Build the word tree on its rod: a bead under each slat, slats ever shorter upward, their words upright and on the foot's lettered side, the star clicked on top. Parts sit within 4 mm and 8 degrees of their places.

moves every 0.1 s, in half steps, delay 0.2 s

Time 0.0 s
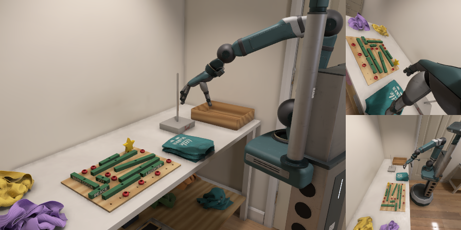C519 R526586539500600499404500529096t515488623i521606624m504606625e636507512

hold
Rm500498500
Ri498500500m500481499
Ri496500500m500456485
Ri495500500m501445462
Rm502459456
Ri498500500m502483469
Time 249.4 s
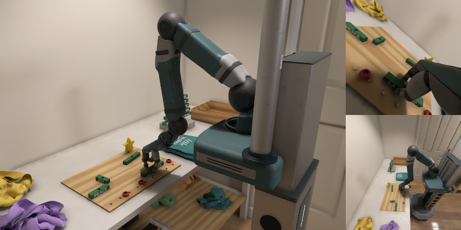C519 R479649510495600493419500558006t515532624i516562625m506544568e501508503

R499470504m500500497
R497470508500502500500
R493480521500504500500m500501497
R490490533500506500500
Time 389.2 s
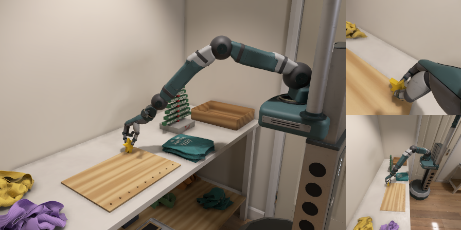C519 R451639554482593469414500551012t515528625i516566625m506543575e552531554

Rt500504500i500496500
Ri500496500
Rt500499500i500499500
Rt500504498i501495498m500500498
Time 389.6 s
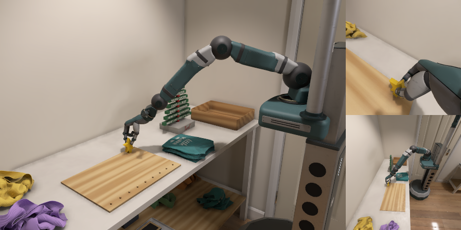C519 R451639554482593469414500551004t515534624i516562625m506543575e552531554

Rt501510497i502491497m500500497
Rt501513496i502489496m500500497
Rm500500497
Ri501489496m500500497
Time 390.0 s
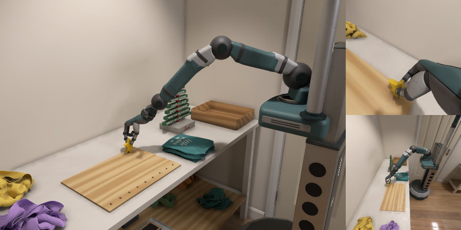C519 R451639554482593469414500551002t515535624i516560625m506544573e552531554

Rm500500497
Rm500500497
R500498502
R500486502m500500497
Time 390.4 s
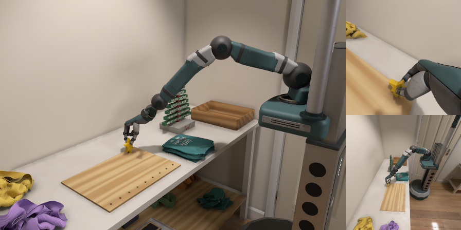C519 R451639554482593469414500551001t515535624i516559625m506544569e552531554

R500472502
R503466506t502512496m500500497
R508464515500502498500
R516458534501504496500m500501497
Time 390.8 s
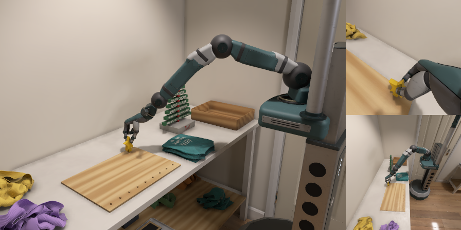C519 R451635555482593469414500551001t515535624i516559625m506544566e554528554

R523448552503504494500
R531434567503504492500
R537424571505504491500
R540418576506504489500
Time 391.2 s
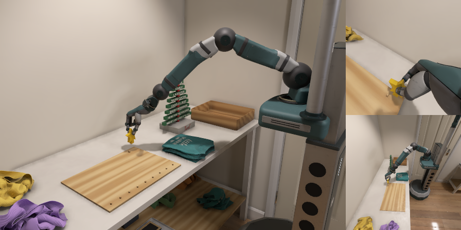C519 R455626563483594471415502553002t515536624i516559625m506545563e558519558

R541418574506502489500
R541416572508500489500
R543414572508498487500
R545414571510496487500
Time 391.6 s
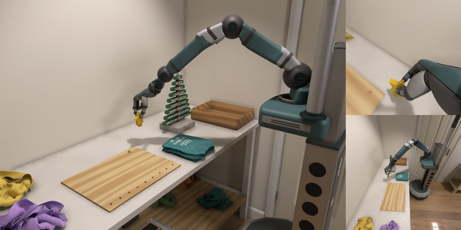C519 R462611576488596474417505555002t515536624i516559625m506545563e565509562

R545414569510494489500
R548414567510494489500
R550416567510494489500
R552416567511492489500
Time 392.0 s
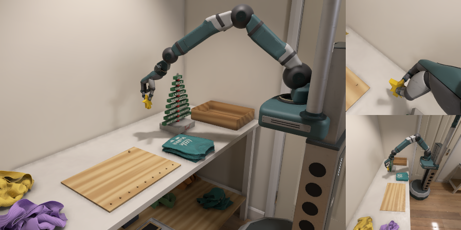C519 R473591592497598481416508554002t515536624i516559625m506545563e577497566

R554418568511490489500
R556422568511492491500
R559426572511492491500
R563434575513494494500
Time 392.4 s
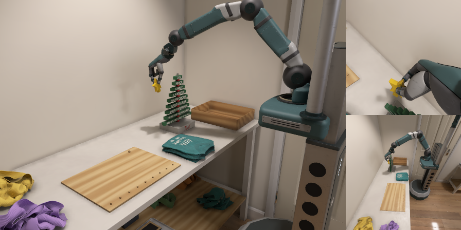C519 R484574606505599489414510549002t515536624i516559625m506545563e587490568

R564442579512498498500
R562454579510502499500
R557468574508506501500
R543484558506506501500
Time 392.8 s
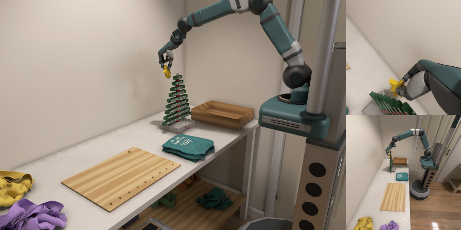C519 R497561621508600498413508548002t515536624i516559625m506545563e596486569

R529492542504506503500
R515498522
hold
hold
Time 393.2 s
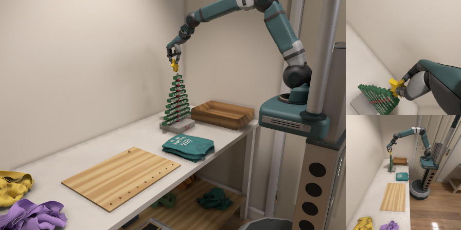C519 R505557632506600501415505552002t515536624i516559625m506545563e599484570

hold
R500500502500500500500
hold
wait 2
R504504503499508506500
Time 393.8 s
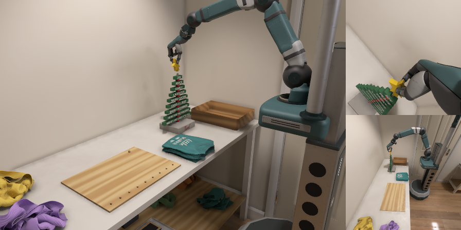C519 R505557632506600501415505552002t515536624i516559625m506545563e599485570

R505508505496516512500
R503508504497512510500
R502508502
R500510500
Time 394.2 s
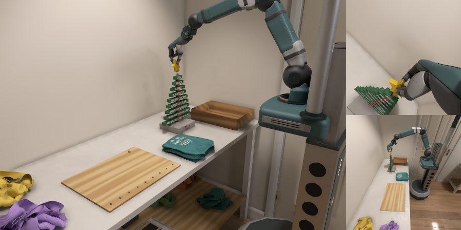C519 R506559633501600499418502558002t515536624i516559625m506545563e600484570

R500510500500500500500
R500508500
R502508500
R503504504
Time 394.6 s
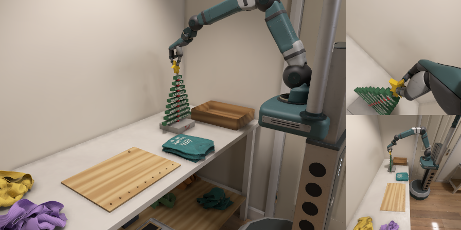C519 R505561633501600499419501558002t515536624i516559625m506545563e600484570

R505500507502500500500
R507500509
R507500509502500500500
R507500509
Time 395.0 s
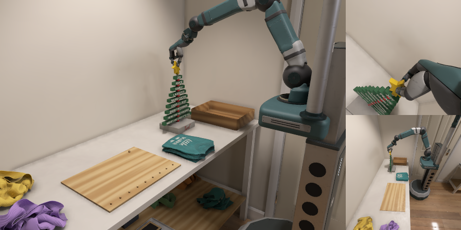C519 R506561634501600500419501558002t515536624i516559625m506545563e601484570

R509500509502500500500
R509500511
R509500511502500500500
R505502507
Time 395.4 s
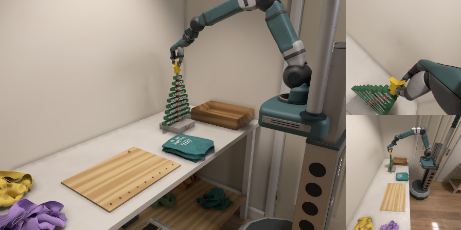C519 R508561636501600501419500558002t515536624i516559625m506545563e601484571

R502502502
hold
hold
hold
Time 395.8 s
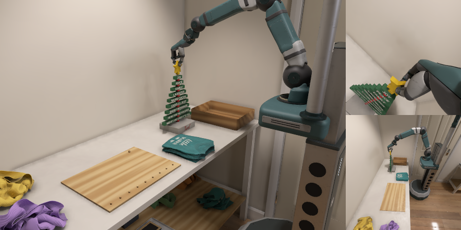C519 R508562637501600502419499558002t516536624i516559625m506545563e601484571

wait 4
R502502502
hold
R502500502
hold
hold
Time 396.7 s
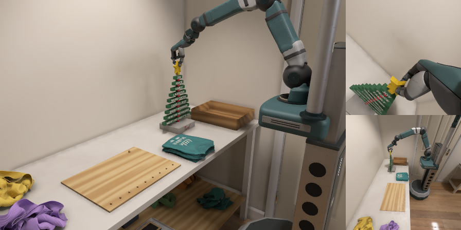C519 R508562637501600502419499558002t516536624i516559625m506545563e601484571

Rt502515495i502486495
Rt503526489i504476489m500500501
Rt504532484i506469484
Rt504532484
Ri504468483
